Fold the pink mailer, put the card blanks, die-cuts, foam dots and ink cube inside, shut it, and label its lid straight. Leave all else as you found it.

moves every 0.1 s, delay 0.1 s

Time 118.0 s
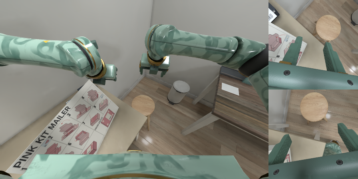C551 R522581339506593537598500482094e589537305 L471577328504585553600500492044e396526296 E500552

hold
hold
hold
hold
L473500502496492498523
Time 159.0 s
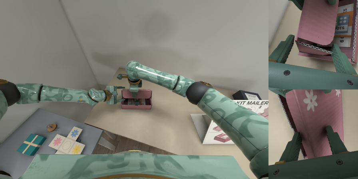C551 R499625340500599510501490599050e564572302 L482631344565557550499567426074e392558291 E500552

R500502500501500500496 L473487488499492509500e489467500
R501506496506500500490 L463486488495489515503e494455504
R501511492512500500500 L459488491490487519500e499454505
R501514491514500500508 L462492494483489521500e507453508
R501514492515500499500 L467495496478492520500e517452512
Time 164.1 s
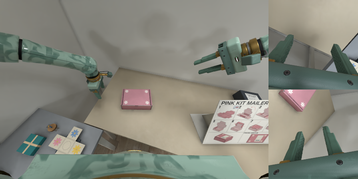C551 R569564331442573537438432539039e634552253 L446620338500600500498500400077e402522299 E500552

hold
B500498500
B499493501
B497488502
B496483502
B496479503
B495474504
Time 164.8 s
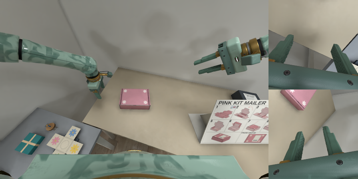C551 R569564331442573537438432539039e634552253 L446620338500600500498500400077e402522299 E500552

B494470504
B494466505
B493462505
B492458506
B491456506
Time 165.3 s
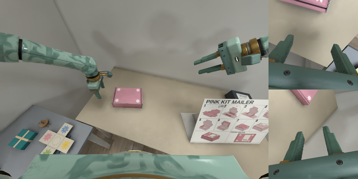C551 R569564331442573537438432539039e637552253 L446620338500600500498500400077e404522298 E500552

B491454506
B491452507
B490450507
B490449507
B490449507
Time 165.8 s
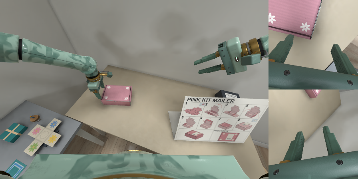C551 R569564331442573537438432539039e634552253 L446620338500600500498500400077e402522299 E500552

B490448507
B490449507
B491450507
B491451507
B491453506
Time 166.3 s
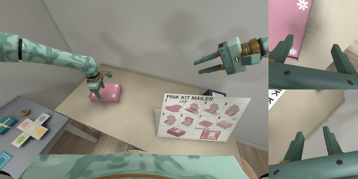C551 R569564331442573537438432539039e634552253 L446620338500600500498500400077e402522299 E500552

B491456506
B492458506
B493461505
B493466505
B494470504
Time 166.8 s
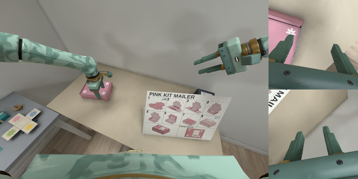C551 R569564331442573537438432539039e634552253 L446620338500600500498500400077e402522299 E500552

B495474504
B496478503
B496483502
B497488502
B499492501
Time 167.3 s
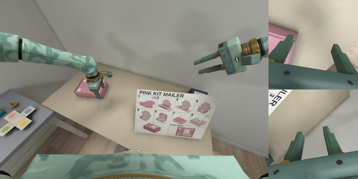C551 R569564331442573537438432539039e634552253 L446620338500600500498500400077e401522299 E500552

hold
hold
hold
hold
hold
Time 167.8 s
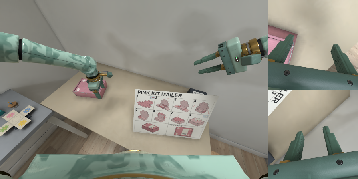C551 R569564331442573537438432539039e634552253 L446620338500600500498500400077e402522299 E500552

hold
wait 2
R500499499
hold
hold
Re495513506
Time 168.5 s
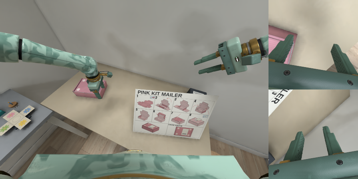C551 R569564331442573537438432539039e634552253 L446620338500600500498500400077e402522299 E500552

Re491526509
R499501500e487530513
Re485530513
Re483529514
R502501498e483528511
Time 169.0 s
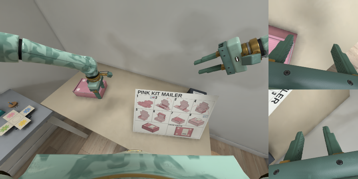C551 R569564331442573537438431539039e629564258 L446620338500600500498500400077e402522299 E500552

R517505491504503504500e489532487
R535509483509508508500e492540459
R547511476512510509500e486545448
R550511474512511510500e476545452
R550513474512511510500e470542458
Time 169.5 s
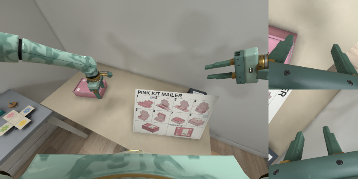C551 R584568323439560553451420535039e619588242 L446620338500600500498500400077e402522299 E500552

R550513475512511510500e468535466
R551512475512511510500e469528473
R552512474512511510500e472522480
R551512475512511510500e476516486
R551511475512511511500e481512491
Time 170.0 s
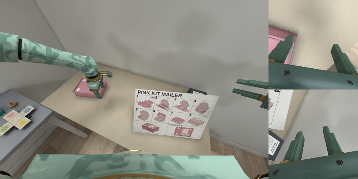C551 R609573311443536574472407524039e606601229 L446620338500600500498500400077e402522299 E500552

R551512475513511511500e485508495
R551515476513511510500e489506499
R543525481511510509500e488507505
R532538489510509508500
R514548502507506506500
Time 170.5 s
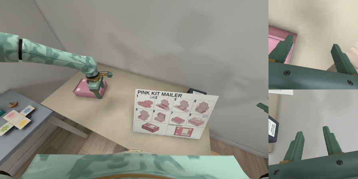C551 R635582298455508589494400506039e598606227 L446620338500600500498500400077e402522299 E500552

R496553513503503503500
R485554518501501501500
R482553519e476508523
R481553519
R481554519
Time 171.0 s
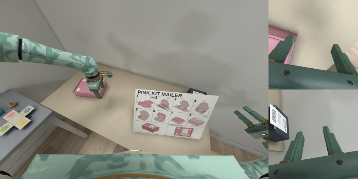C551 R634610303459499591500400499039e586611236 L446620338500600500498500400077e402522299 E500552

R483551518e487501525
R484548517e491498525
R486538514e496497518
R490528510
R495515505
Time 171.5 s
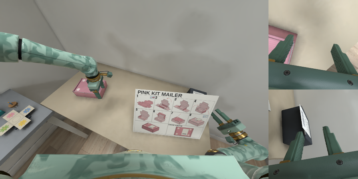C551 R624637312459499591500400499039e581611249 L446620338500600500498500400077e402521299 E500552

R498505501
hold
hold
hold
hold
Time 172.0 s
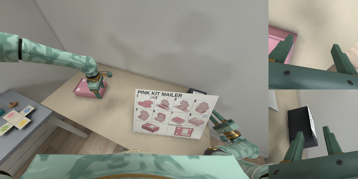C551 R623640313459500591500400500039e581611249 L446620338500600500498500400077e402522299 E500552

hold
R502500499
hold
hold
hold
R494501508500501500500
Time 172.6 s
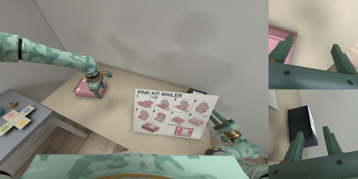C551 R624640313459500591500400500039e582611249 L446620338500600500498500400077e402522299 E500552

R490503517500501500494
R488503521
R489502521500501500495
R490501520
R492500518
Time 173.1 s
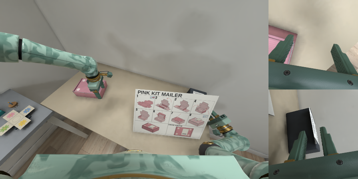C551 R619641322461500592500400500028e578610254 L446620338500600500498500400077e402522299 E500552

R493499515
R495499510
R498499505
R500499501500500500497
R500500500500500500497
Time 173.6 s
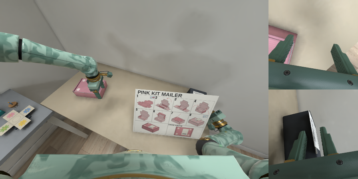C551 R616641328461500592500400500028e576610258 L446620338500600500498500400077e402522299 E500552

R500500499500500500473
hold
hold
hold
hold
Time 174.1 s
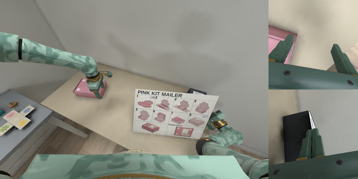C551 R616641328461500592500400500000e576610258 L446620338500600500498500400077e402522299 E500552

hold
hold
R500498499
R500497499
hold
hold
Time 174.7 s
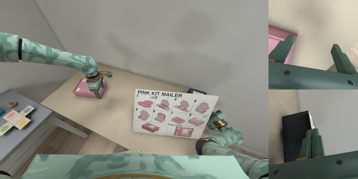C551 R616641328461500592500400500000e576610258 L446620338500600500498500400077e402522299 E500552

hold
R500490498
R501478498
R502462495e487503498
R504448491e488503495
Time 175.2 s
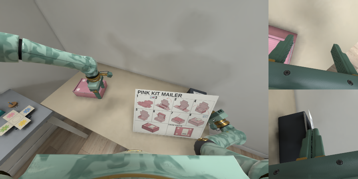C551 R617635328461500592500400500000e572611257 L446620338500600500498500400077e402522299 E500552

R508442488e497503491
R512442486e508503487
R516443484e517502486
R518443483e524500485
R520443483501499500500e529497485
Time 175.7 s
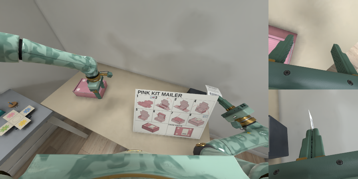C551 R622608322461501592500400501000e574612252 L446620338500600500498500400077e402522299 E500552

R520443483e533494486
R517443484e533492487
R509445488500499500500e530491489
R489454498498499499500e515495496
R468466510497499498500e498500504
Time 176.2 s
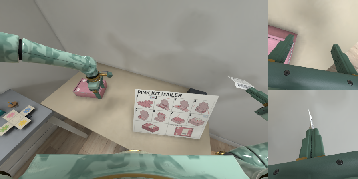C551 R630578314460501592500400501000e590609245 L446620338500600500498500400077e402522299 E500552

R453480519496499498500e483505510
R447490523496499498500e474507513
R446495524496499499500e470506515
R445497524496498498500e469504516
R445497524496498498500e468502517
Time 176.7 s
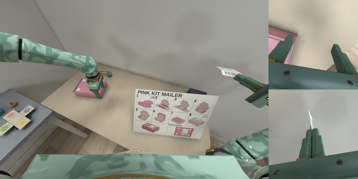C551 R607568324459509591496400509000e581611250 L446620338500600500498500400077e402522299 E500552

R444497525495499498500e467501518
R444497525495499498500e466499518
R445497524495498498500e464496519
R446497524496498498500e461493519
R446498524496499498500
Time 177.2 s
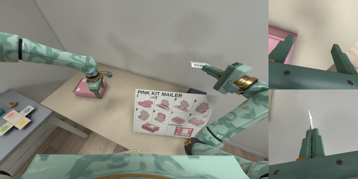C551 R577567337458518589492402517000e563611260 L446620338500600500498500400077e402522299 E500552

R447497523495499498500e474495509
R451497521495499498500e488496505
R462498516497499498500e497499503
R474499510498499499500
R487500505
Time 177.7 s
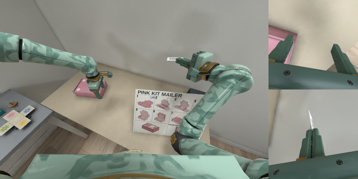C551 R551565348457526586488404524000e551608265 L446620338500600500498500400077e402522299 E500552

R496500502
hold
hold
hold
B500503498
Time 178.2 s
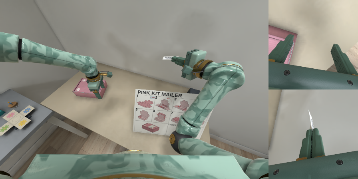C551 R548565350457527586488404525000e550607265 L446620338500600500498500400077e402521299 E500552

B500509496
B500515493
R497499499500500499500 B500521489
B500527486
B500533483
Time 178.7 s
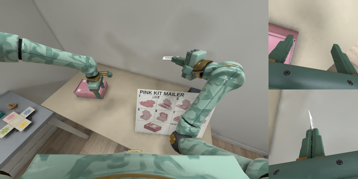C551 R548565350457528586488404525000e550607265 L446620338500600500498500400077e402521299 E500552

B500538481
B500543478
B501546477
R500500500 B501550475
B501553473
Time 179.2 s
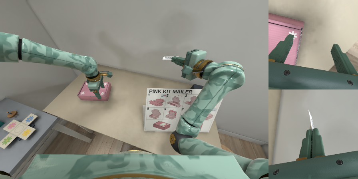C551 R548565350457528586487404525000e547607265 L446620338500600500498500400077e400521300 E500552

B501556472
B501558471
B500558471
B500558471
B501557471
